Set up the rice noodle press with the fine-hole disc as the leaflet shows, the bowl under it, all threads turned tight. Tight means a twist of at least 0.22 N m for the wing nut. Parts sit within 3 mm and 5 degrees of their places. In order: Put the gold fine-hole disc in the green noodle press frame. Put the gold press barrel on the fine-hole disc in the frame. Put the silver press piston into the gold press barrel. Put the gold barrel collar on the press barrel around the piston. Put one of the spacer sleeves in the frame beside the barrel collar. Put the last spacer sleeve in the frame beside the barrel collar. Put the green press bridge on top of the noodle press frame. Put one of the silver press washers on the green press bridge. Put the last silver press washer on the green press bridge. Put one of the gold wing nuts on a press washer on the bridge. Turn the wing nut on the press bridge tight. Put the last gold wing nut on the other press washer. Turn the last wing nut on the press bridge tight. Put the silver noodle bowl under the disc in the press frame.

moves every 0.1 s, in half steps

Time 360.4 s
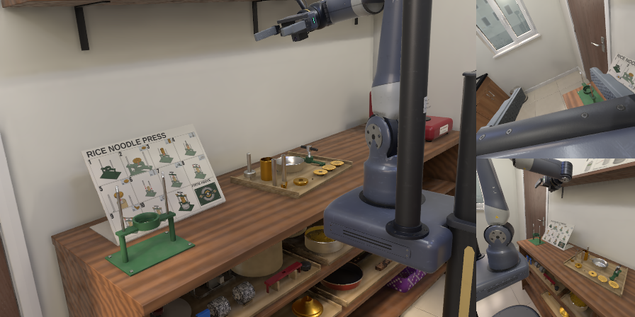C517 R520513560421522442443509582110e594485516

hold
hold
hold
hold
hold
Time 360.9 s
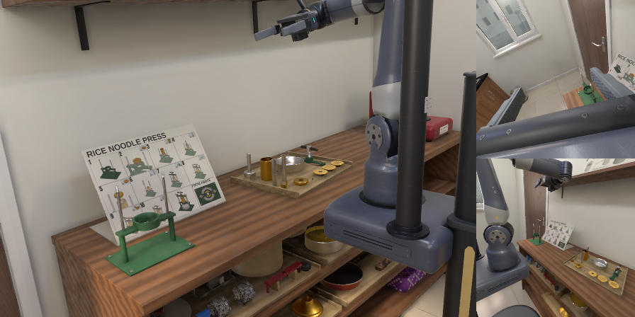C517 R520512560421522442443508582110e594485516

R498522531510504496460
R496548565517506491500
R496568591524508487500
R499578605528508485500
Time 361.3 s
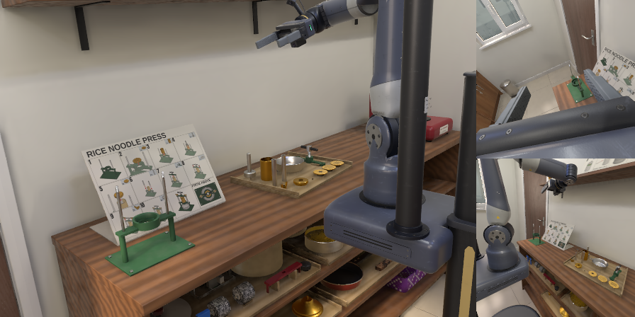C517 R519521572421532449446502584087e591485524

R506586609529506484500
R510588607531506482500
R518590606531504482500
R523590603529502481500
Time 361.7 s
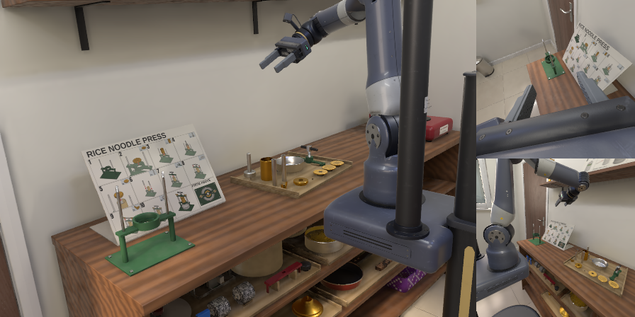C517 R521540595424552461449490585070e587487540

R529590603528500480500
R533590598528498480500
R539592595527496481500
R543592591527496481500
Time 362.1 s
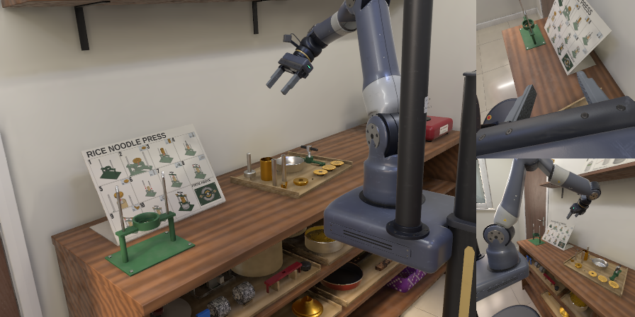C517 R528560617433569471445480581070e585493556

R548596588526494478500
R552594584526490478500
R557596582525488477500
R561596578525486477500
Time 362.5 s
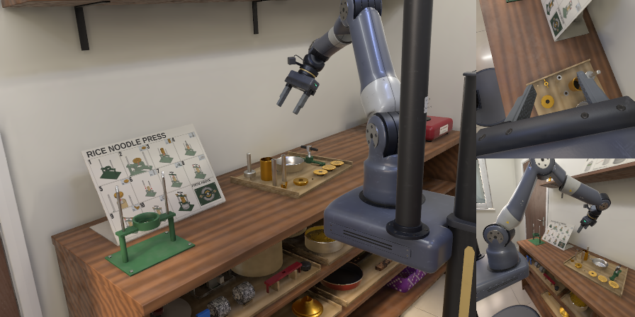C517 R539581636447583481436475573070e584501571

R564596572522484477500
R566596569522482477500
R569596567521480476500
R575598564522478474500
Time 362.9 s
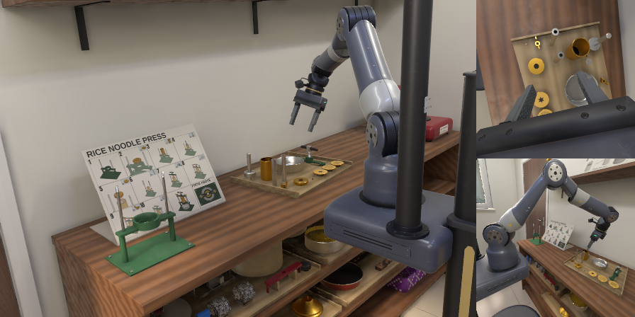C517 R553602652464593489423477559070e585511583

R577596558521474473500
R577594552518470473500
R580594547516466471500
R577586538515466473500
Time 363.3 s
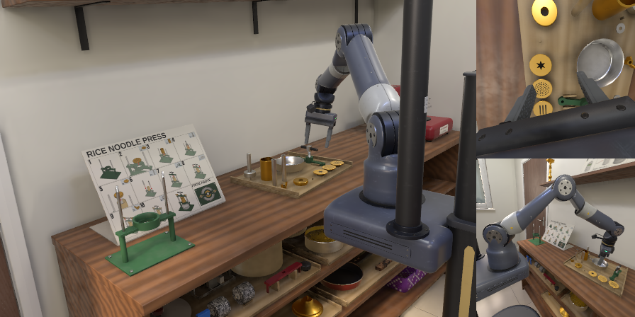C517 R570623664484599496408487537070e586523594

R566570524511466474500
R553554515508468477500
R530528507504480487500
R511506500501494496500
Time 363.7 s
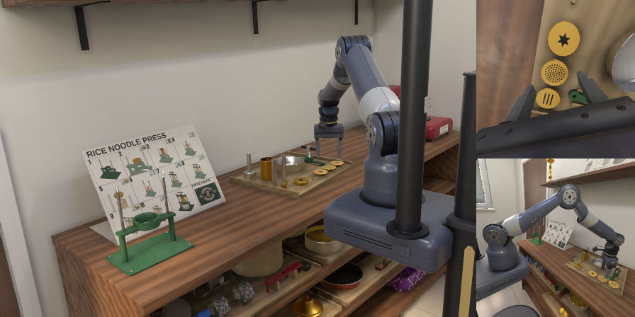C517 R581636668499600500401499516070e587530599

hold
R500498497
hold
hold
R500498497
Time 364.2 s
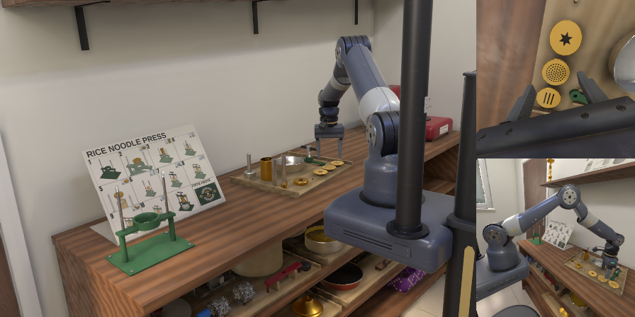C517 R581636668500600500401500516070e587530598

R499496496
hold
hold
hold
R501524499
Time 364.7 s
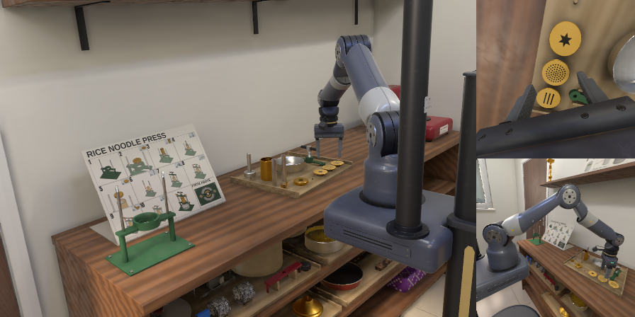C517 R581635668500600500401500516070e587530598

R500546497
R499546499
R499534499
R501522499
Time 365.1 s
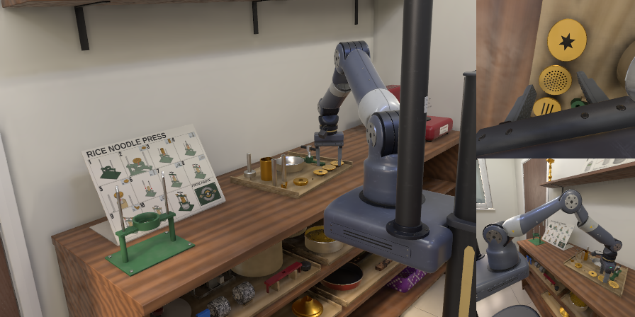C517 R581644668500600500401500516070e587535601

R501512499
R500504500
hold
hold
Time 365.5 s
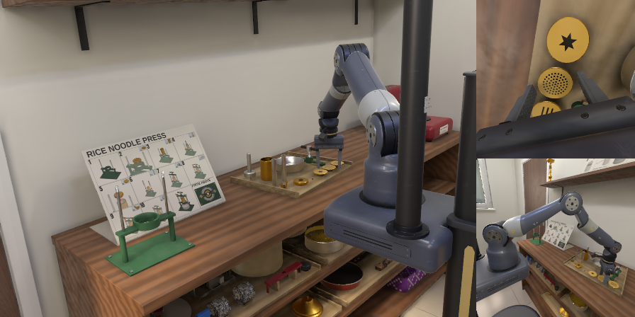C517 R581646668500600500401500516070e587537602

hold
R500498497501500499475
hold
hold
hold
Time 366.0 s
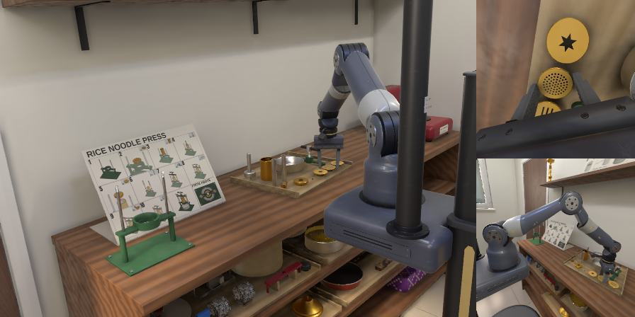C517 R581646668500600500401500516055e586536602

hold
hold
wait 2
R501488499
R500466497501498501500
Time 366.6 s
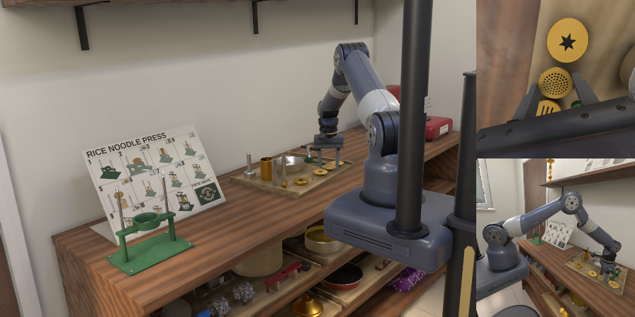C517 R581645668500600500401500516054e586536601

R490436493503494500500
R476410485504488501500
R454398475507484501500
R439398466510482501500
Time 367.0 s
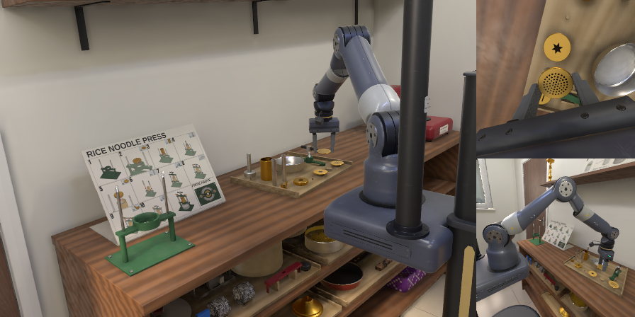C517 R574626664499600505400499507054e584523593

R427400458510480501500
R424404455510480501500
R420410453511480503500
R417414451511478503500
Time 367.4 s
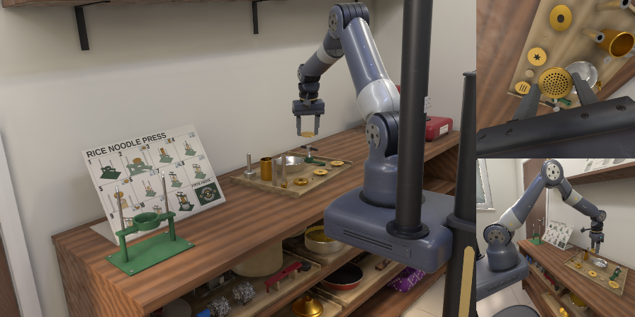C517 R556606654497599514400498491054e578507578

R414420445510478504500
R411428442510476504500
R405440437511476505500
R401460433510476507500
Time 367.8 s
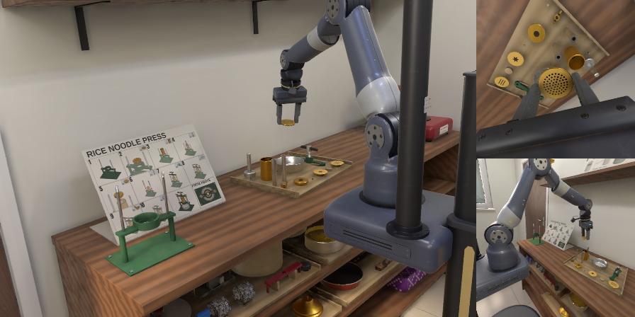C517 R536592641491597521404497473054e574498563

R397476426509474505500
R397490423507474507500
R397496420506474506500
R398498418504476504500
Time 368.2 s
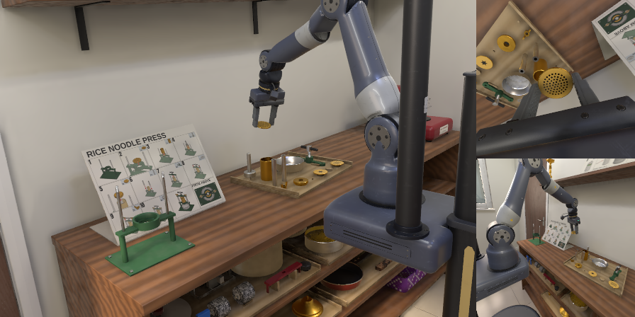C517 R513590624483596524411496455054e569494552

R402500417501474504500
R402498414501474504500
R402498411500474503500
R405500408499474501500
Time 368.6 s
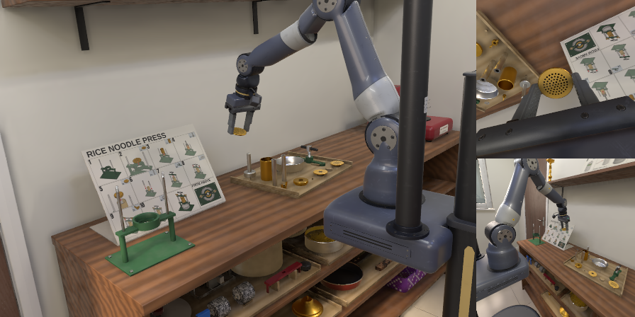C517 R492590605477595521421495438054e563494546

R408500408496472499500
R409498407494472497500
R411500405496474496500
R413500403496474496500
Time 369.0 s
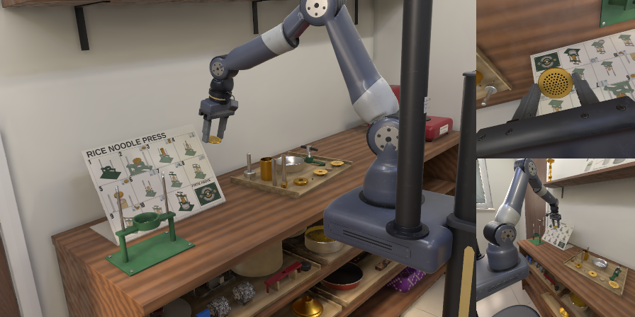C517 R472590585477596514435495424054e554496542

R418500401494474492500
R419500400494476492500
R419500400494476492500
R423500401496476490500
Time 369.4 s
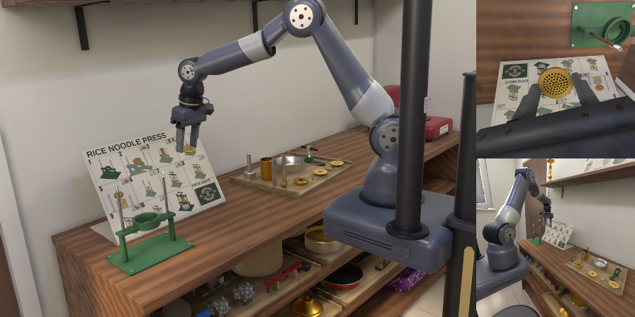C517 R454590563482598506450496413054e542502537

R426500398496476487500
R427500397496478487500
R430506397497478489500
R433518399498478490500
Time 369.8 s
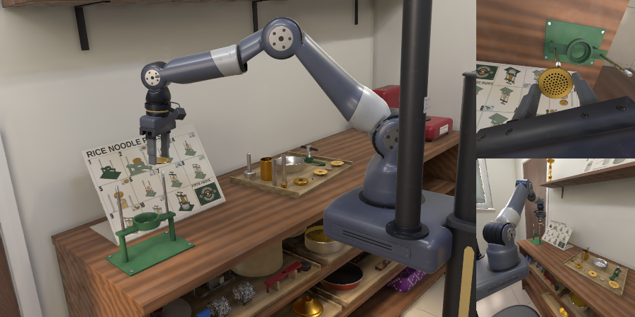C517 R438591540491600502465498406054e527514530

R443536412498480490500
R461554437497484492500
R478572459498486493500
R491590478500486494500
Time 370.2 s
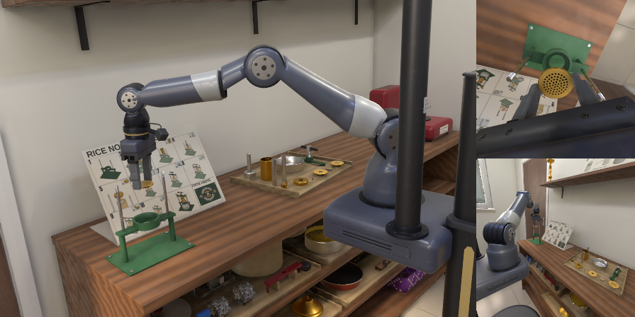C517 R429605528498600500477500403054e515529524

R496592487499486496500
R500578494500490497500
R500550497501494499500
R501520499500498500500
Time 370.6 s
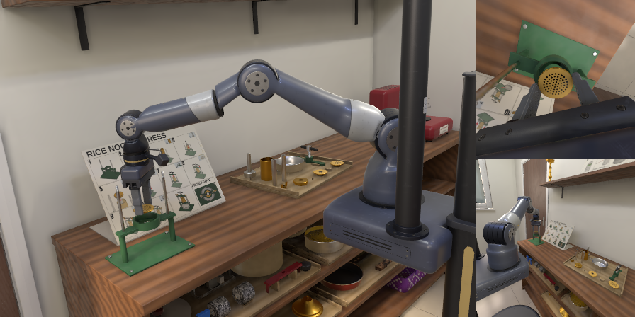C517 R428620526500600500484500401054e510538523

hold
hold
hold
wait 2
R507496501
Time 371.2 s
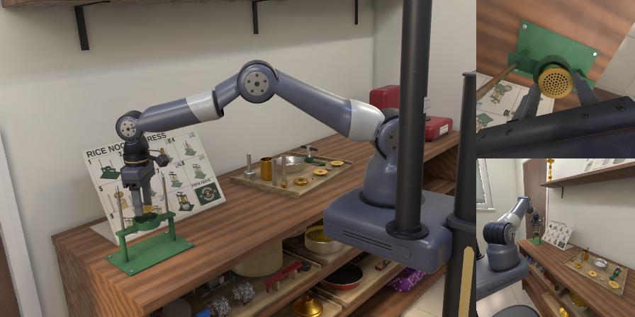C517 R429620527500600500483500401054e510538524

hold
R504496501
hold
hold
R501508501
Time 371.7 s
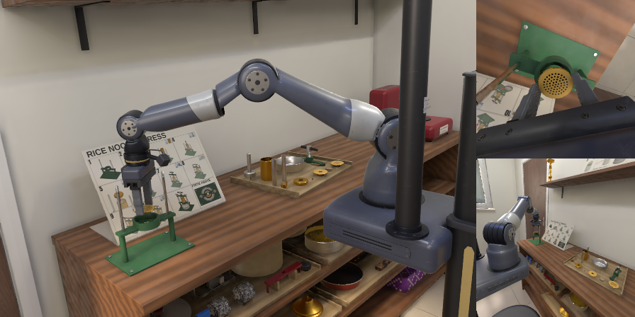C517 R429620527500600500483500401054e510537524

R503518503
R501522504
R501518504
R503514503
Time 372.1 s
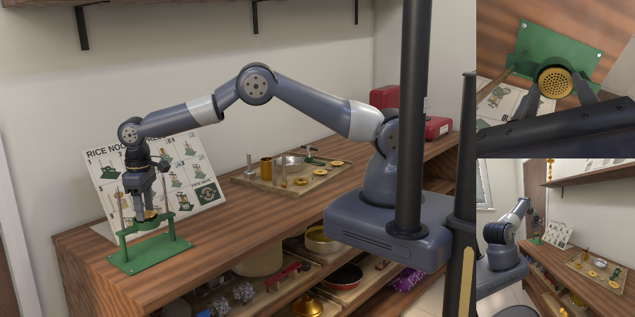C517 R429624528500600500483500401054e509540524

R503508500
R503504500
hold
hold
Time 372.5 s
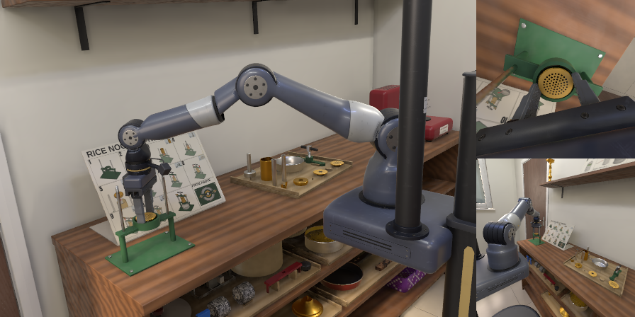C517 R429625528500600500483500401054e509540524

R503496500500500500510
hold
hold
hold
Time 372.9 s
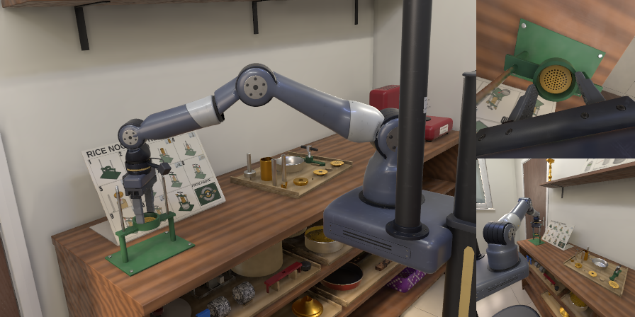C517 R429625528500600500483500401064e509540524

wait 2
R503474503500502503500
R502448513500504506510
R504430542502508510500
R507428573502512513500
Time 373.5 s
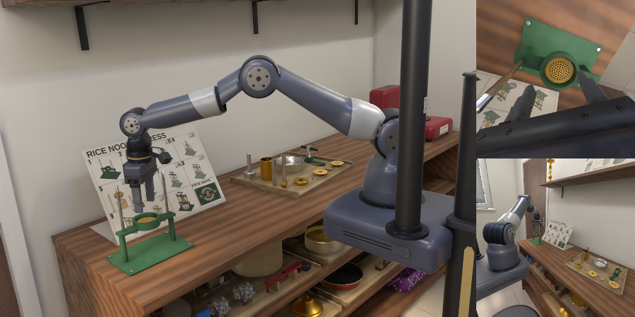C517 R429616532496600501480500402074e512534526

R512440600503514517500
R518462617505516518500
R524482625505518518500
R528492627505520518500
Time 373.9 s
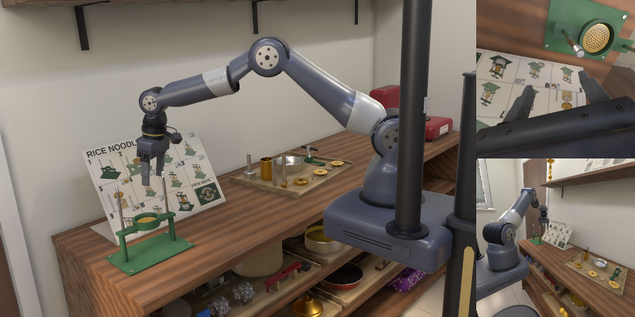C517 R432608556483599504469499405074e520524536

R535496628506520517500
R542496624506520514500
R550496621506522511500
R556496621506522508500
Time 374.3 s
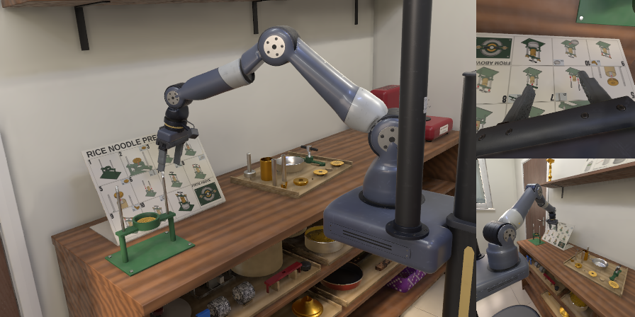C517 R440607583474596511454498411074e528518547

R563496616504522504500
R571498613503522503500
R578498606503522500500
R585498602501522499500
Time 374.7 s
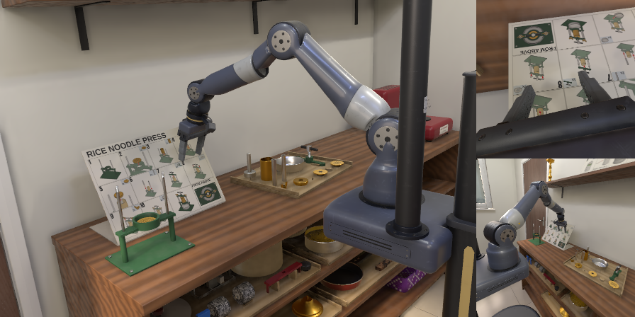C517 R455607608474595518440499420074e535516557

R591498596500522497500
R597498593500522497500
R602498587500522497500
R605498581501522499500
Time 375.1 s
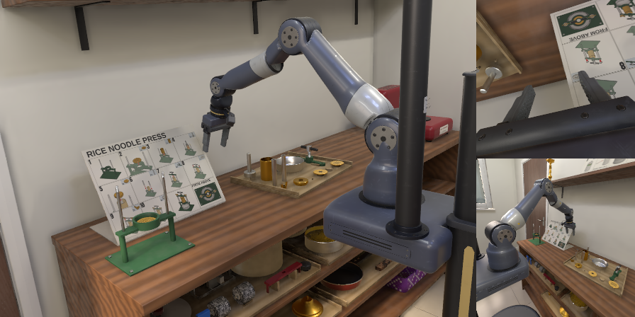C517 R475607628479596521428499431074e543514565

R608498576500520500500
R612500571500520500500
R613508564503518500500
R613518559504518501500
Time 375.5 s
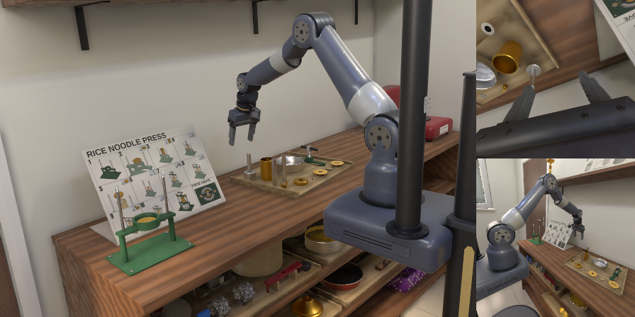C517 R499608644482595524418499442074e554512571

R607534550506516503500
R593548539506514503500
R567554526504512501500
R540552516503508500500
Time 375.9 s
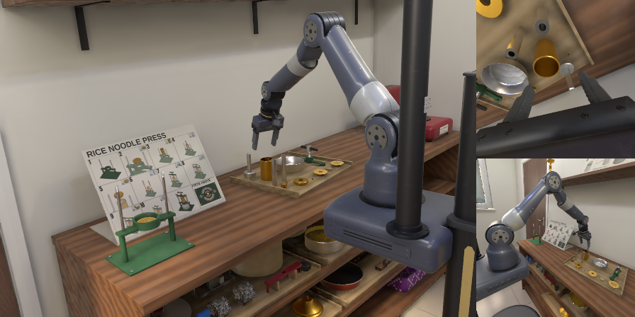C517 R518618654483594529413499451074e561513577

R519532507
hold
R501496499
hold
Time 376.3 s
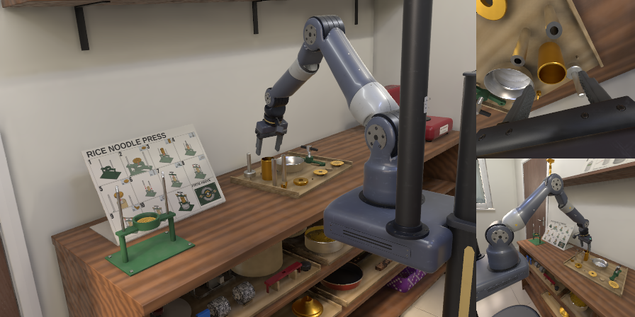C517 R520622655484594530412500453074e561514579

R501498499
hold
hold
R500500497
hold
